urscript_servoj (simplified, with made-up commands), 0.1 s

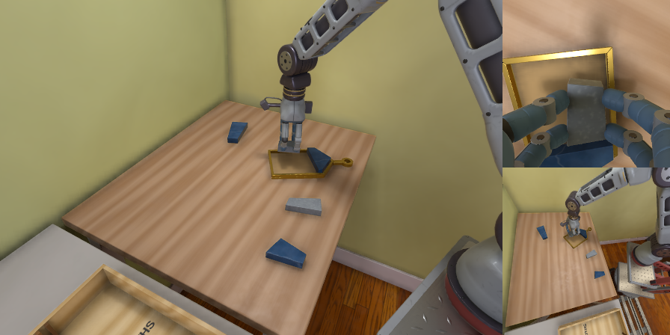R joints 4 36 99 0 45 37, 877 -44 63, 0 0 -100, 76 -65 0, 27, tips 19 -21 145, 18 21 146, -18 24 146, -18 -24 146. Torso joints 355. Camera 355 519 550, 62 -50 -61, -62 -78 1
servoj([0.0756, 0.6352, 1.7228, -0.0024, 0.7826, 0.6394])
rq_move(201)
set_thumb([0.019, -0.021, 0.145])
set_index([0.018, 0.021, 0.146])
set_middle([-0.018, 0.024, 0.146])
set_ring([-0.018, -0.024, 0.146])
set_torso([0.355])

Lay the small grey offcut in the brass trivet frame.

servoj([0.1024, 0.6261, 1.7442, -0.0022, 0.7706, 0.6122])
rq_move(230)
set_thumb([0.019, 0.004, 0.134])
set_index([0.018, -0.015, 0.126])
set_middle([-0.018, -0.014, 0.126])
set_ring([-0.018, 0.015, 0.126])
